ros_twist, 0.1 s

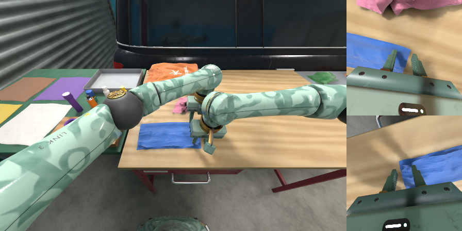R 429 -108 831, 9 7 -99, 0 100 7, 38. L 533 -106 833, -9 6 -99, 0 -100 -6, 39. Base. Head 0 49. Camera 197 0 1251, 66 0 -75, 0 -100 0

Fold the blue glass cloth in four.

right_twist: {linear: {x: -0.004, y: 0.000, z: -0.046}, angular: {x: 0.00, y: 0.00, z: 0.00}}
right_gripper: {position: 0.038}
left_twist: {linear: {x: -0.002, y: -0.008, z: -0.052}, angular: {x: 0.00, y: 0.00, z: 0.00}}
left_gripper: {position: 0.039}
cmd_vel: {linear: {x: 0.000, y: 0.000}, angular: {z: 0.00}}
head: {pan: 0.00, tilt: 0.00}
